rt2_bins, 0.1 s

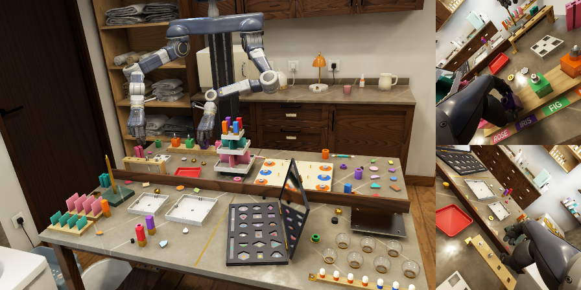R 674 -250 172, 4 1 -100, 98 18 4, 27, tips 15 26 124, 24 68 126, 6 68 125, -10 40 66, -21 39 60. L 453 -26 57, 3 -2 -100, -98 18 -4, 36, tips 15 -20 124, 24 -71 125, 6 -71 125, -10 -43 56, -22 -42 51. Base. Camera 2018 389 752, -89 -20 -40, -18 98 -9

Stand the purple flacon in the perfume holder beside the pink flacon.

0 128 128 128 128 128 128 183 128 128 128 128 128 128 128 128 128 128 128 128 128 128 128 128 128 128 128 128 128 138 128 127 128 128 128 128 128 128 128 128 127 127 128 129 128 128 128 128
